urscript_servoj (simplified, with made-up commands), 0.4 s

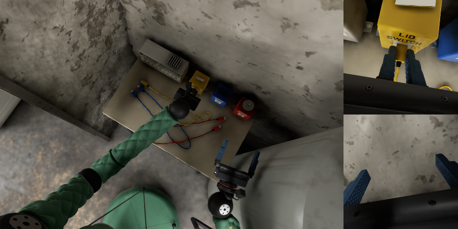R joints -5 38 -29 138 -54 -40 -96, 605 -182 372, 97 14 21, 18 -97 -17, 110. L joints 11 6 -23 99 -6 -67 23, 797 83 55, 66 -3 -75, -4 -100 0, 17. Torso joints 945. Base. Camera 415 -7 1380, 18 9 -98, 48 -88 0
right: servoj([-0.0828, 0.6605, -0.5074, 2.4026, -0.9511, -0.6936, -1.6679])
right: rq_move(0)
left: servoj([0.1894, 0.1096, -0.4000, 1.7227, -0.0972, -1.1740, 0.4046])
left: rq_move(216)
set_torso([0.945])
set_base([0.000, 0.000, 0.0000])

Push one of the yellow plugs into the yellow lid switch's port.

right: servoj([-0.0824, 0.6600, -0.5078, 2.4017, -0.9514, -0.6934, -1.6681])
left: servoj([0.1886, 0.1096, -0.4003, 1.7242, -0.0971, -1.1773, 0.4045])
left: rq_move(178)
set_base([0.000, 0.000, -0.0001])
